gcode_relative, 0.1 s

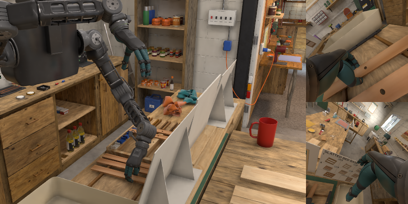R 592 9 590, 0 0 -100, 100 0 0, 96, tips 15 -12 123, 21 106 124, 4 106 125, -13 107 122. L 468 114 41, 0 -4 -100, -29 96 -4, 32, tips 15 -24 124, 23 -71 125, 6 -70 125, -10 -41 58. Base. Camera 1317 -745 866, -61 71 -35, 76 65 2

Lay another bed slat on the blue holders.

T2 G91 G1 X0.1 Y0.3 Z10.2 A0.0 B0.0 C0.0 S17.1
T2 M100 (middle) -0.3 -0.7 0.9
